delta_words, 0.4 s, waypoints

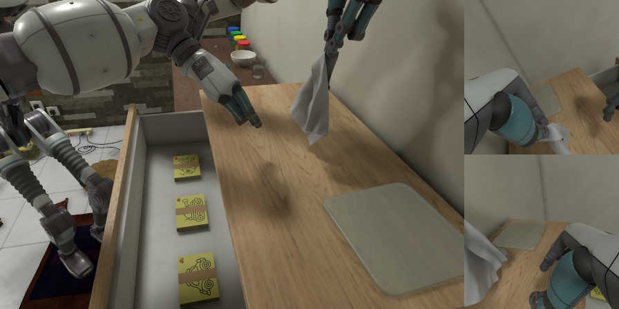R 42 308 534, 59 79 16, 27 0 -96, 24, tips 21 27 153, 22 89 155, 8 54 93. L 201 171 563, -19 98 -6, -25 1 97, 0, tips 20 -48 153, 25 -65 155, 9 -56 78. Camera 1377, 1 62 79, 100 -1 0

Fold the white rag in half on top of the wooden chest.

R close 1t500500500i500500500m500500499 Lt507462482i508539480m500500500
